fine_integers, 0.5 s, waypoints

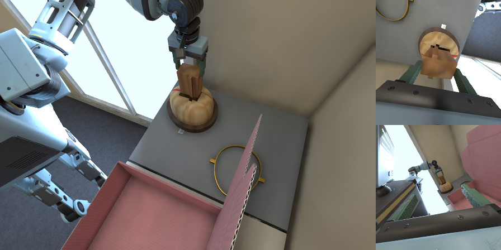R 395 -97 1323, -25 97 -7, 95 23 -21, 110. L 161 659 1109, 0 0 -100, -88 -48 0, 79. Base. Camera 583 386 1596, -44 25 -86, 58 81 -6
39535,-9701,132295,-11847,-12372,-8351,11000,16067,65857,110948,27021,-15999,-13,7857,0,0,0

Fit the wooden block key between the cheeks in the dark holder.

39565,-9723,132304,-11839,-12323,-8364,11000,15889,65331,110290,27027,-15996,-12,6863,-13,27,0
